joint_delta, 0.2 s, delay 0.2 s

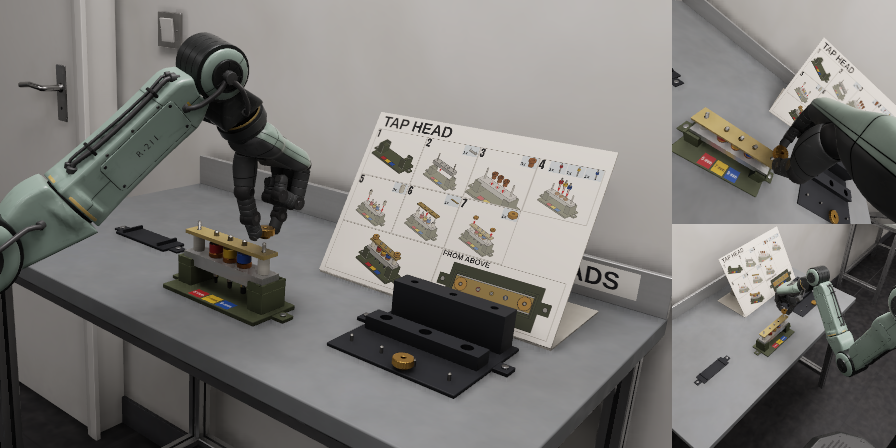R joints 16 13 119 14 -97 -16, 591 -81 135, 0 1 -100, 99 11 0, 10, tips 19 37 148, 21 77 150, 8 54 76, -14 51 68. Torso joints 676. Camera -70 -858 453, 69 66 -29, 71 -71 6

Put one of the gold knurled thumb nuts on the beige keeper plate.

R501496493503510493490t502518495i503482495m500500500r500500500
